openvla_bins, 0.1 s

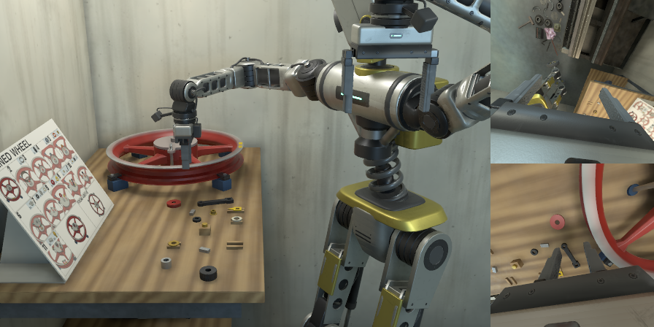R -170 -4 1555, 1 95 32, 1 -32 95, 43. L 220 -93 835, 1 95 33, -100 2 -2, 110. Base. Camera 616, -1 -95 -32

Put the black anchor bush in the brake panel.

132 140 114 128 128 128 99 128 128 128 128 128 128 255 128 128 128
